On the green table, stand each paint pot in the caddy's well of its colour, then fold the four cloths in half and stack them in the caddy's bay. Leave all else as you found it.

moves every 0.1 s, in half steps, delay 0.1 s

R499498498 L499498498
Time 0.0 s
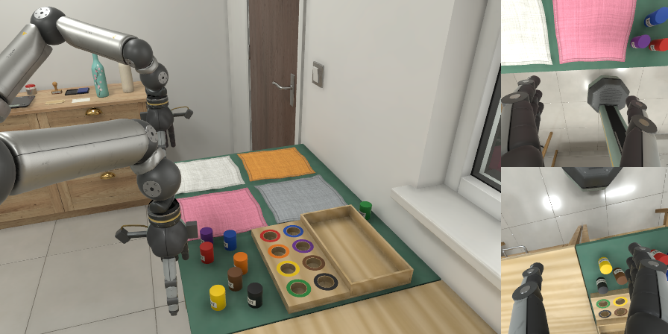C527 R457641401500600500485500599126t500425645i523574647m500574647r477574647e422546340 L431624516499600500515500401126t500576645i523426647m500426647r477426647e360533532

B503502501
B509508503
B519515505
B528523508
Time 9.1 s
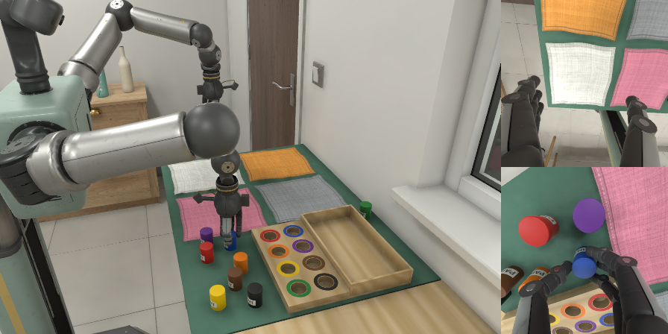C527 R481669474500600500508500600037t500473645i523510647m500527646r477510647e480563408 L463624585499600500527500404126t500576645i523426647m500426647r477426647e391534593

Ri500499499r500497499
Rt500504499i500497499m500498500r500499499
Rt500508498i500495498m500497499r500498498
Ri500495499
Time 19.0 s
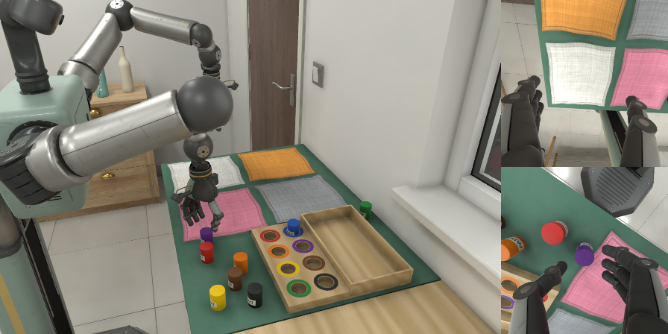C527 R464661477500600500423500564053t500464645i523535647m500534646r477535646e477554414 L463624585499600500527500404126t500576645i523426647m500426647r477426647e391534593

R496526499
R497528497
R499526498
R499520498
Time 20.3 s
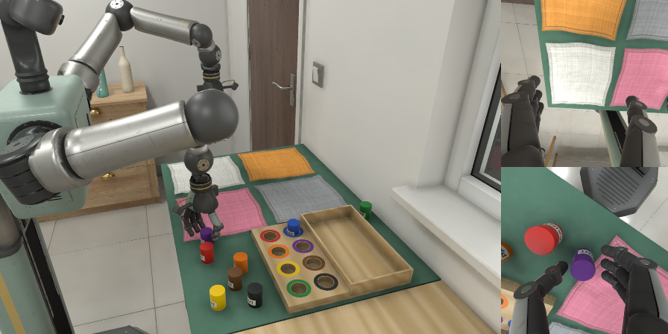C527 R463670478500600500423500564048t500466645i523532647m500532647r477533646e479560417 L463624585499600500527500404126t500576645i523426647m500426647r477426647e391534593

Rt500505500i500495500m500495500r500496500
Rt500505500i500495500m500495500r500496500
Rt500505500i500495500m500495500r500496500
Rt500505500i500495500m500495500r500496500
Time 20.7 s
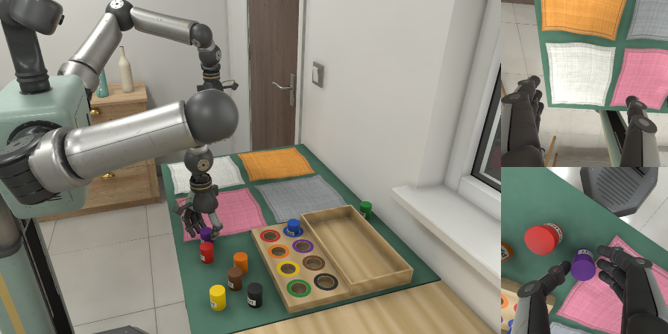C527 R463670478500600500423500564036t500471645i523526647m500526647r477528646e479560417 L463624585499600500527500404126t500576645i523426647m500426647r477426647e391534593

Rt500505500i500495500m500495500r500496500
Rt500500499i500495500m500499500r500496501
Rt500499500i500495500r500496501
Ri500495500r500496500
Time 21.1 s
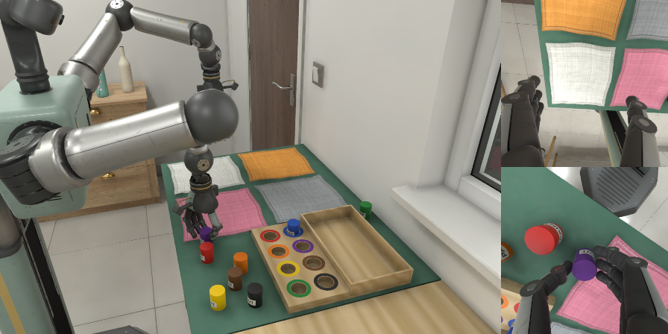C527 R463670478500600500423500564034t500473645i523521647m500525647r477524647e479560417 L463624585499600500527500404126t500576645i523426647m500426647r477426647e391534593

Ri500495500r500494500
Ri500495500r500494500
Ri500495500r500495500
Ri500495500r500494500
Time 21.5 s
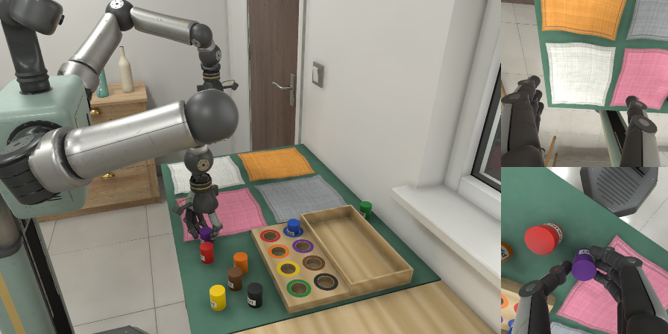C527 R463670478500600500423500564035t500472645i523516647m500524647r477518647e479560417 L463624585499600500527500404126t500576645i523426647m500426647r477426647e391534593

Ri500495500r500494500
Ri500495500r500494500
Ri500495500r500494500
Ri500495500r500494500
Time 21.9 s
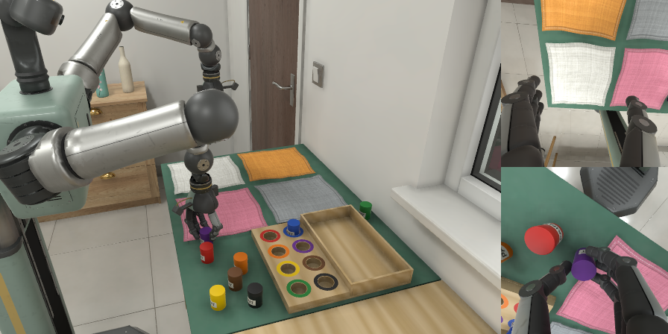C527 R463670478500600500423500564035t500472645i523510647m500524647r477513647e479560417 L463624585499600500527500404126t500576645i523426647m500426647r477426647e391534593

Rt500501500i500497500r500498500
Rt500505499i500499499m500498499r500498498
Rt500506498m500497499r500498498
hold
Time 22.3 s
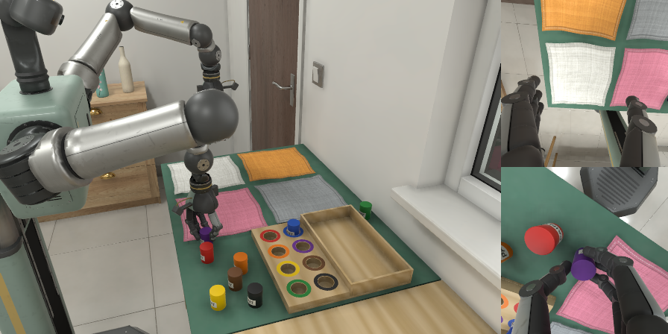C527 R463670478500600500423500564034t500472645i523507646m500524646r477511647e479560417 L463624585499600500527500404126t500576645i523426647m500426647r477426647e391534593

Rt500506499i500499500r500497499
Ri500498499m500496499r500496498
Rt500506499
R499496498m500495499r500495498
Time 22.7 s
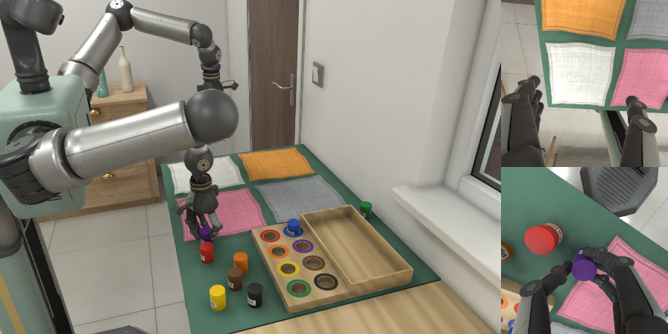C527 R463670478500600500423500564033t500473645i523506646m500524646r477511646e479560417 L463624585499600500527500404126t500576645i523426647m500426647r477426647e391534593

R499486498t500507498i500498499r500496499
R499472498e496480493
R499458496e490466491
R505448497
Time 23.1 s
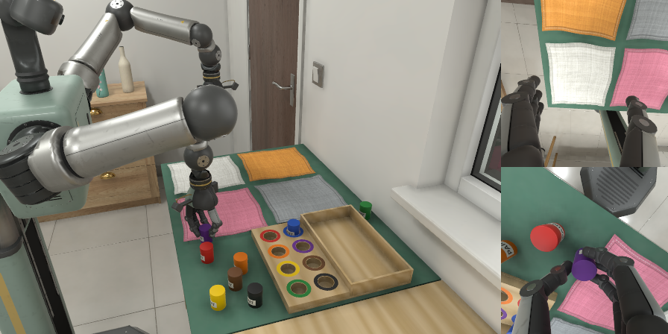C527 R463666477500600500423500563032t500474645i523506646m500524646r477511647e479558416 L463624585499600500527500404126t500576645i523426647m500426647r477426647e391533593

R522450496t500508498m500494499r500495498
R542462491500504500500t500509498r500494498
R564476486500512500500m500493499
R576488485500518500500i500497499m500493498
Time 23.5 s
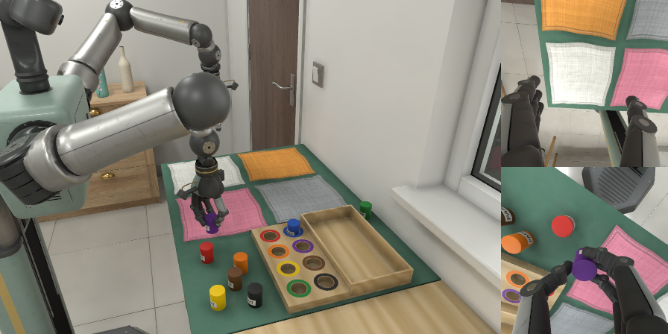C527 R470657476500600500424500565032t500474645i523506646m500524647r477511647e477551411 L463624585499600500527500404126t500576645i523426647m500426647r477426647e391534593

R583496485500524500500r500494498
R585498485500526500500e503508490
R585498485501526498500e502504494
R583498485501526498500t500509497i500499500
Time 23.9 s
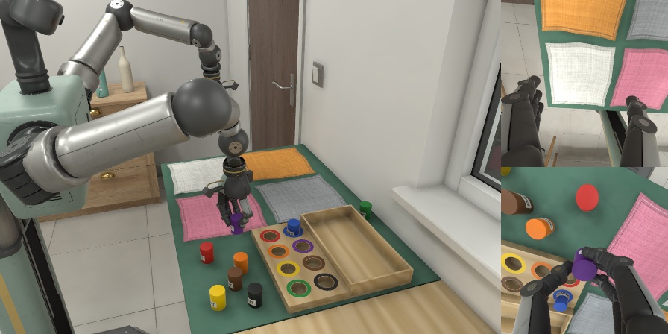C527 R489656473499600500437500578032t500474645i523505645m500523647r477510647e477552407 L463624585499600500527500404126t500576645i523426647m500426647r477426647e391534593

R581500484500526500500t500508497
R585500485501526498500t500506498i500501500m500494498r500496498
R584498487501524498500
R585498485501526498500
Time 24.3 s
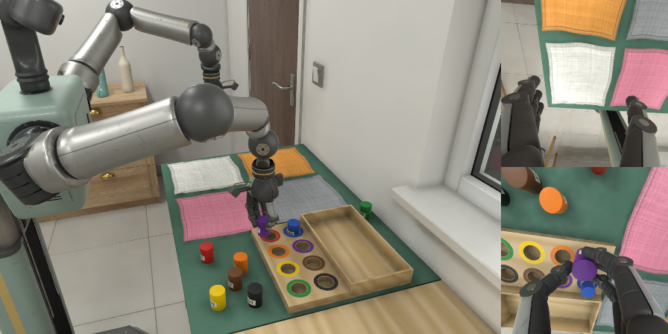C527 R510656470500600500456500590032t500474645i523505645m500523646r477510647e478556409 L463624585499600500527500404126t500576645i523426647m500426647r477426647e391534593

R581500484500526500500t500508498i500499500r500495499
R578502486500522500500t500509498m500493499e505516536
R567508489501516498500r500494498e504516538
R552514491501510498500
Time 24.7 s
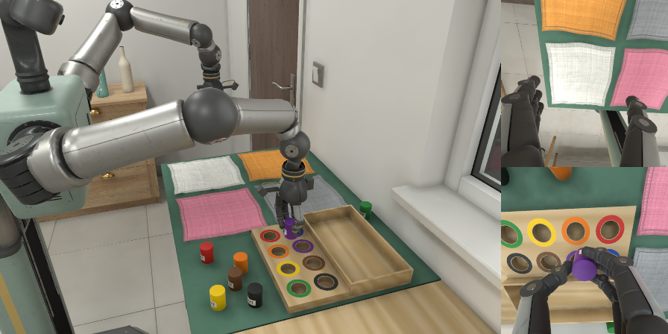C527 R526656467499600500470499595032t500474645i523505646m500524647r477510647e479558413 L463624585499600500527500404126t500576645i523426647m500426647r477426647e391533593

R533522492m500492498
R516526496t500506498i500501500m500494498r500496498
R505522497
R499514498
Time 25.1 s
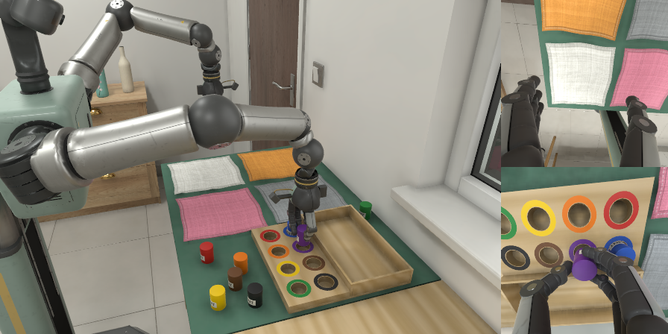C527 R532662467500600501473499596032t500474645i523506646m500524647r477510647e480564418 L463624585499600500527500404126t500576645i523426647m500426647r477426647e390533593

R497506497
hold
hold
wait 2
R499502498
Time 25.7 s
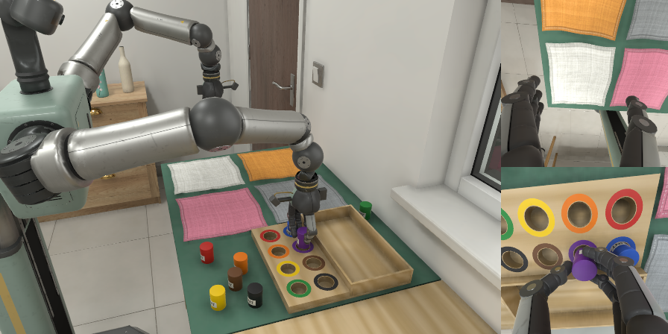C527 R532663466500600500473499596032t500474645i523506646m500524647r477510647e480564418 L463624585499600500527500404126t500576645i523426647m500426647r477426647e390533593

R497504495
R497506495
R497506497
R499510498
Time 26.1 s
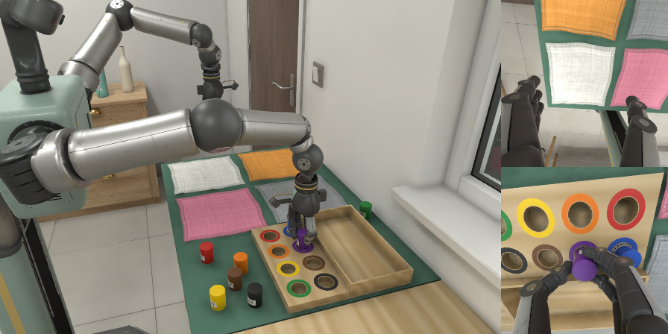C527 R532665466500600501473499596032t500474645i523506646m500524647r477510647e480565418 L463624585499600500527500404126t500576645i523426647m500426647r477426647e390533593

R499514498
R499514498
R497512497
hold
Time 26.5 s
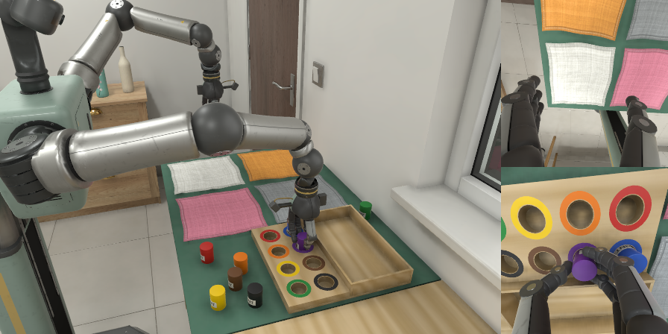C527 R532668466500600500473500596032t500474644i523506646m500524647r477510647e481567418 L463624585499600500527500404126t500576645i523426647m500426647r477426647e390533593

R498500499
R498498499
hold
hold
Rt500505499m500495498r500497499
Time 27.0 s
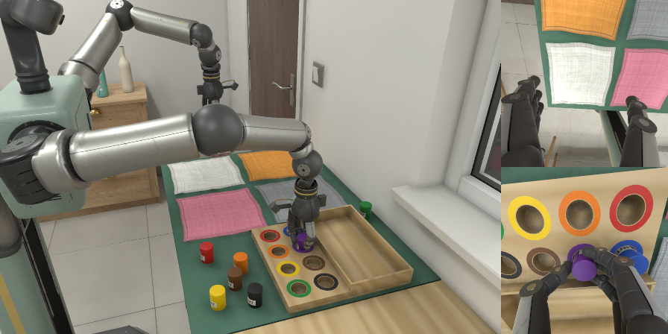C527 R532668466500600500473500596032t500474644i523506646m500524646r477510647e481567418 L463624585499600500527500404126t500576645i523426647m500426647r477426647e390533593

Rt500502500m500498500r500499500
Rt500499500m500501500r500501500
Ri500501500
Rt500499500i500502500m500501500r500501500
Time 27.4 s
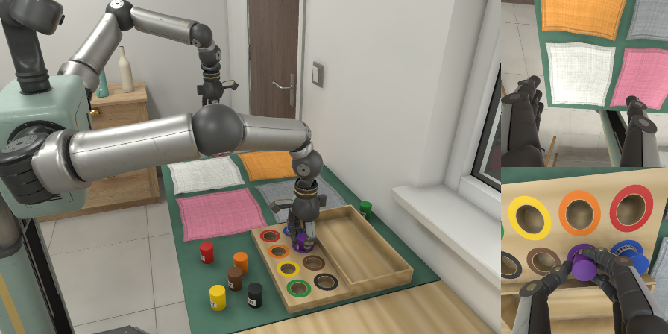C527 R532668466500600501473499596034t500473645i523506646m500525647r477511647e481567418 L463624585499600500527500404126t500576645i523426647m500426647r477426647e390533593

Rt500499500m500501500r500501500
Rt500497500i500505500m500503500r500503500
Rt500493500i500512501m500507500r500510500
Rt500490500i500517500m500510500r500516499
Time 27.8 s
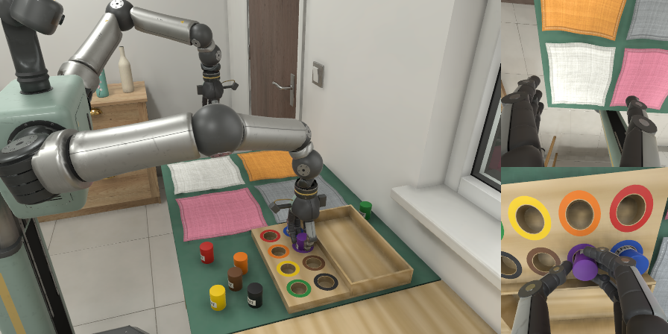C527 R532668466500600500473500596038t500471645i523509645m500527647r477513647e481567418 L463624585499600500527500404126t500576645i523426647m500426647r477426647e390533593

Rt500492500i500524500m500507500r500522499
Rt500496500i500517501m500503500r500513500
Rt500499500i500509501r500506500
Rt500501500
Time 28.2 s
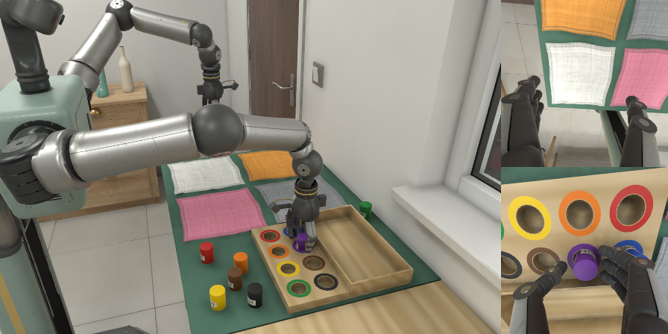C527 R532668466500600500473500596053t500464645i523531646m500534647r477532646e481567418 L463624585499600500527500404126t500576645i523426647m500426647r477426647e391533593

Rt500502500
Rt500503500
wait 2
R499490498
R499478498
R497464497
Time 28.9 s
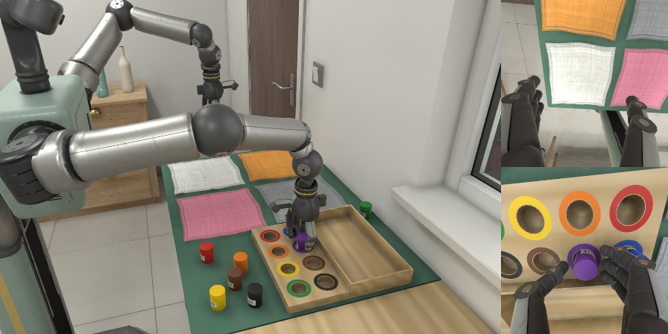C527 R532668466500600501473499596050t500466645i523532647m500534647r477532646e481567418 L463624585499600500527500404126t500576645i523426647m500426647r477426647e391533593

R492458498t500498500i500503500m500502500r500502500
R476460496t500497500r500503500
R456464492i500503500m500501500
R436476491e492472459
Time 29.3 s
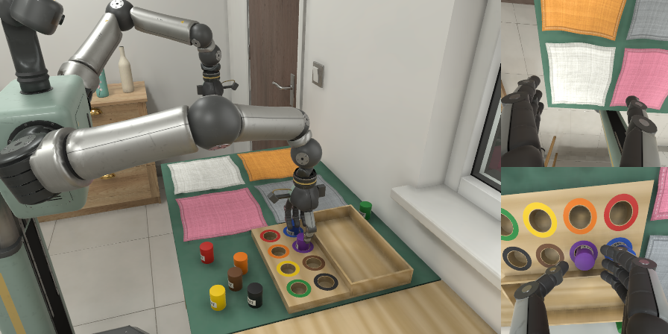C527 R530660466500600501473500596052t500465645i523533647m500535647r477533646e480562415 L463624585499600500527500404126t500576645i523426647m500426647r477426647e390533593

R420488489
R414496489
R411498491
R411498491
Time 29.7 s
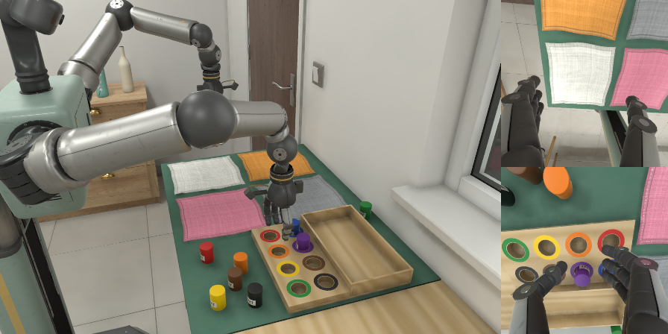C527 R512657464500600501473499596054t500464645i523534647m500535647r477535646e478557402 L463624585499600500527500404126t500576645i523426647m500426647r477426647e391533593

R410500488e493492471
R410500488
R409498490
R411498491498500499500
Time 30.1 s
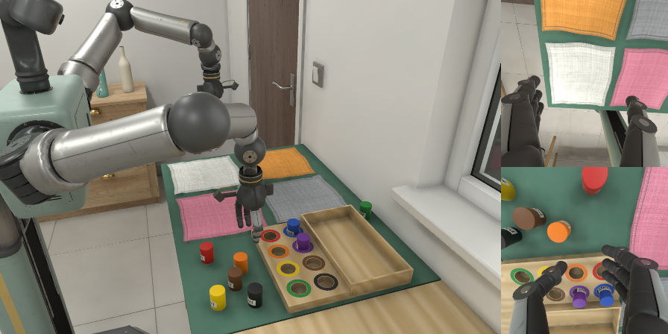C527 R492657462500600501473499596054t500464645i523534647m500535647r477535646e476555395 L463624585499600500527500404126t500576645i523426647m500426647r477426647e391533593

R414500489
R420502491
R428506491e500500500
R444512493e503504505
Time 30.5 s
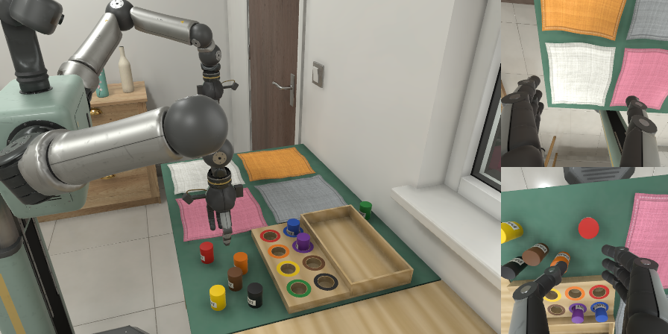C527 R476657461501600500473500596054t500464645i523534647m500535647r477535646e476556394 L463624585499600500527500404126t500576645i523426647m500426647r477426647e391533593

R462516496e504508507
R474516497e505510505
R482512497e504506501
R488506497
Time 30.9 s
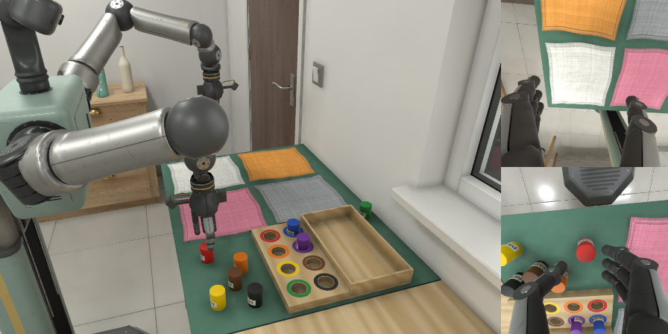C527 R467660460501600500473500596054t500464645i523534647m500535647r477535646e476557395 L463624585499600500527500404126t500576645i523426647m500426647r477426647e391534593

hold
hold
hold
hold
R500504500
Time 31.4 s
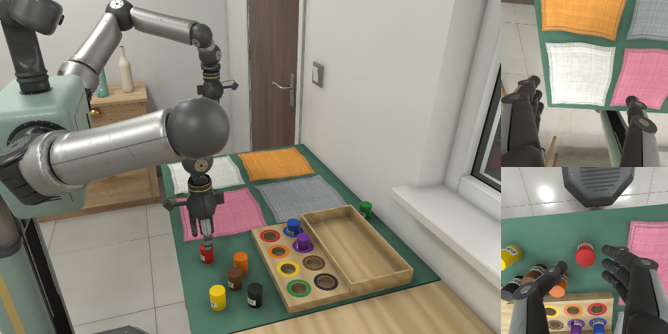C527 R466661460500600500473500596054t500464645i523534647m500535647r477535646e477557395 L463624585499600500527500404126t500576645i523426647m500426647r477426647e391534593

R500510500
R498516499
R498520499
R498522499
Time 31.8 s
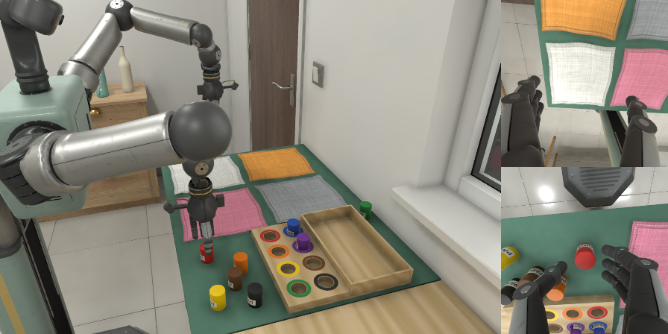C527 R466664460500600500473500596054t500464645i523534647m500535647r477535646e477559396 L463624585499600500527500404126t500576645i523426647m500426647r477426647e391534593

R498522499
R500518500
R498512499
hold
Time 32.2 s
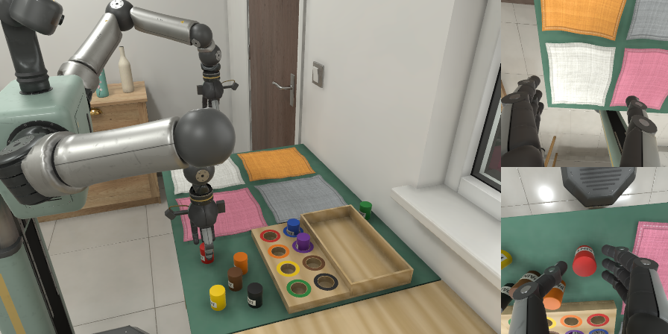C527 R466669461500600500473500596054t500464645i523534647m500535647r477535646e479562397 L463624585499600500527500404126t500576645i523426647m500426647r477426647e391534593

R499500498
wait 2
Rt500502500i500498500m500498500r500498500
Rt500505500i500495500m500495500r500495500
Rm500495500
Rt500505500i500495500m500495500r500495500
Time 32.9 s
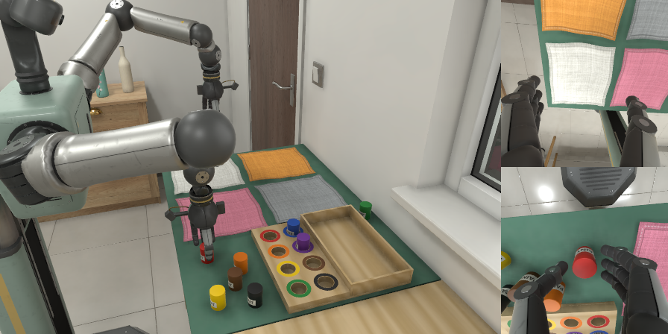C527 R466669460500600500473500596049t500466645i523532647m500533647r477532646e479562397 L463624585499600500527500404126t500576645i523426647m500426647r477426647e391534593

Rt500505500i500495500m500495500r500495500
Rt500505500i500495500m500495500r500495500
Rt500505500i500495500m500495500r500495500
Rt500505500i500495500m500495500r500495500
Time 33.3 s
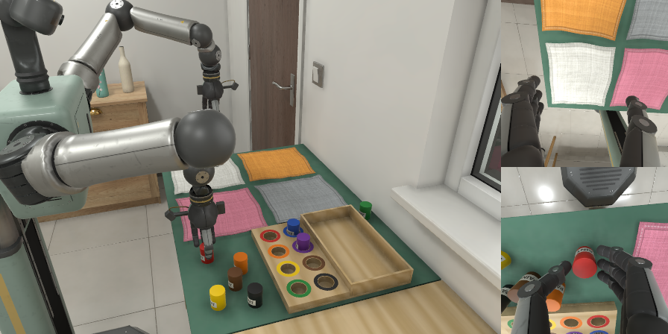C527 R466669460500600500473500596037t500472645i523526647m500526647r477526646e479562397 L463624585499600500527500404126t500576645i523426647m500426647r477426647e391534593

Rt500505500i500495500m500495500r500495500
Rt500501500i500495500m500499500r500495500
Ri500495500r500495500
Rt500499500i500495500r500495500
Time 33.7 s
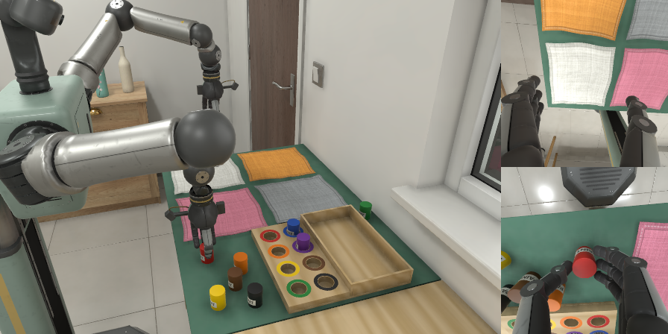C527 R466669460500600500473500596034t500473645i523521647m500525647r477521646e479562397 L463624585499600500527500404126t500576645i523426647m500426647r477426647e391534593

Ri500495500r500495500
Ri500495500r500495500
Ri500495500r500495500
Ri500495500r500495500
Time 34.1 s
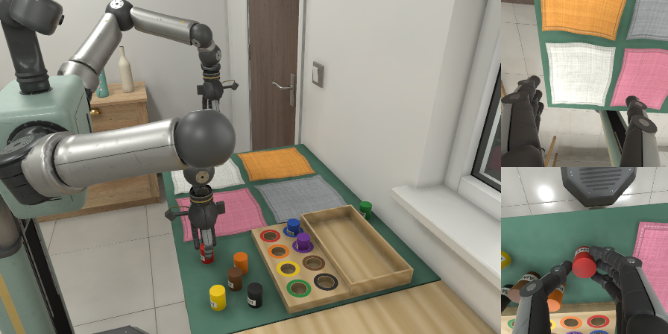C527 R466669460500600500473500596035t500472645i523515647m500525647r477516647e479562397 L463624585499600500527500404126t500576645i523426647m500426647r477426647e391534593

Ri500495500r500495500
Ri500495500r500495500
Ri500495500r500495500
Ri500494500r500495500
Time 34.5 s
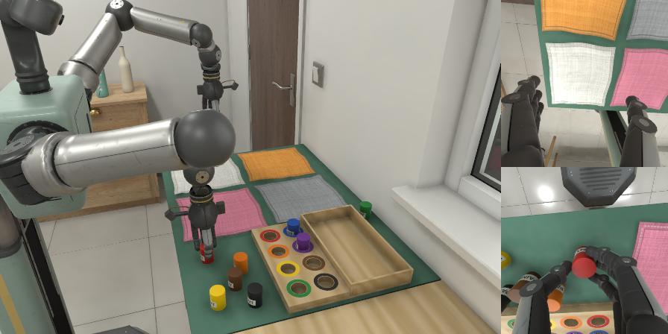C527 R466669460500600500473500596035t500472645i523510647m500525647r477510647e479562397 L463624585499600500527500404126t500576645i523426647m500426647r477426647e391534593

Rr500494500
Rt500504499i500498499m500498499r500499499
Rt500508498i500497498m500496499r500498498
Rt500512497i500496497m500495499r500496497
Ri500495497m500495499
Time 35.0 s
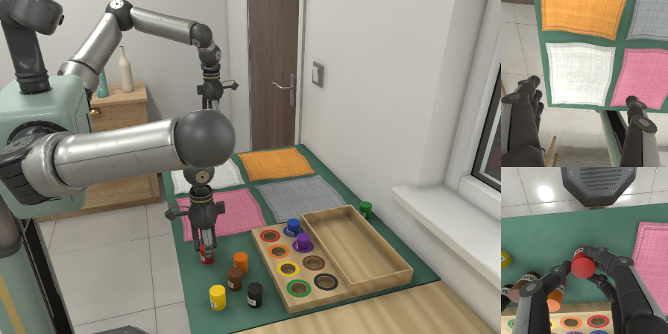C527 R466669460500600500473500596033t500473645i523508647m500524646r477508646e479562397 L463624585499600500527500404126t500576645i523426647m500426647r477426647e391534593

Rm500495499r500495498
Ri500495498m500494499
hold
hold
R499486498
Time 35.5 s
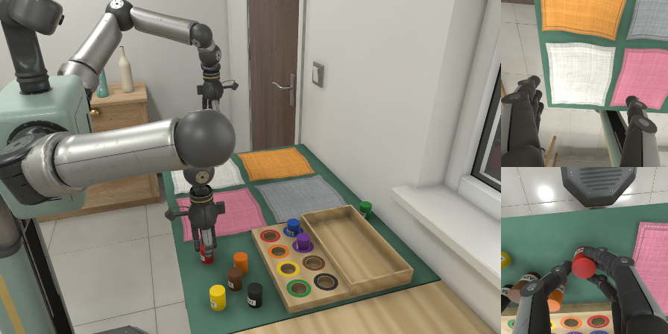C527 R466669460500600500473500596032t500474645i523507646m500524647r477508646e479562397 L463624585499600500527500404126t500576645i523426647m500426647r477426647e391534593

R499472498
R502460501
R509452505
R530456512e492472500
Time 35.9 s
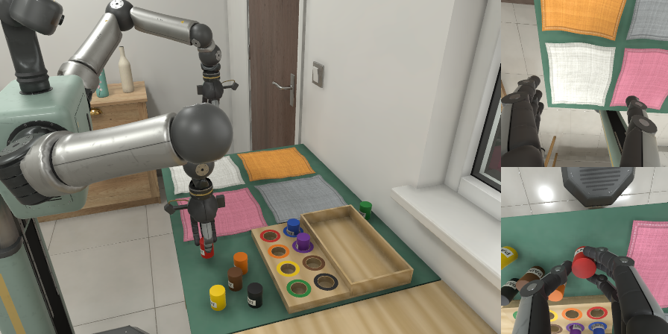C527 R466662461501600500473500596032t500474645i523507646m500524647r477508646e477559396 L463624585499600500527500404126t500576645i523426647m500426647r477426647e391534593

R549470519e496478507
R564484525e501492519
R575492530e507504529
R578498533e507504535
